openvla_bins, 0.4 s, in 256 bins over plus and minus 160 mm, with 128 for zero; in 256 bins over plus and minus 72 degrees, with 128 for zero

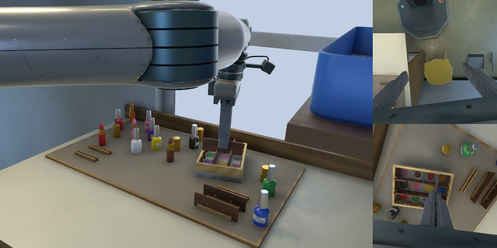R 93 46 786, -3 93 37, -24 35 -90, 2. L -626 -206 732, -3 93 36, -92 -17 34, 128. Base. Camera 419, 3 -93 -36

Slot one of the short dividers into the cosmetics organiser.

127 137 133 126 131 122 0 128 128 128 128 128 128 255 128 128 128
